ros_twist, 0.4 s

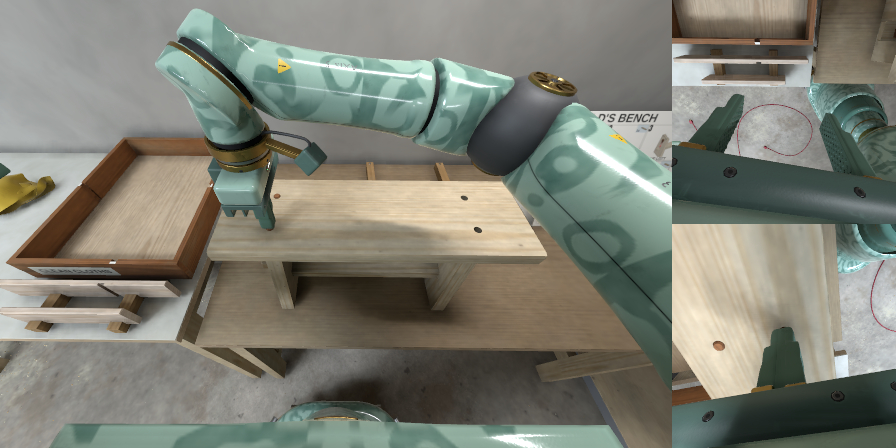R 401 109 1025, 0 0 -100, -100 1 0, 0. L 368 405 1161, 1 0 -100, -22 -97 0, 77. Base. Head 0 52. Camera 157 1 1327, 61 0 -79, 0 -100 0

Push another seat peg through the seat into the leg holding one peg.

right_twist: {linear: {x: -0.001, y: -0.001, z: -0.017}, angular: {x: 0.00, y: 0.00, z: 0.00}}
right_gripper: {position: 0.000}
left_twist: {linear: {x: 0.000, y: 0.000, z: 0.000}, angular: {x: 0.00, y: 0.00, z: 0.00}}
left_gripper: {position: 0.077}
cmd_vel: {linear: {x: 0.000, y: 0.000}, angular: {z: 0.000}}
head: {pan: 0.00, tilt: 0.00}
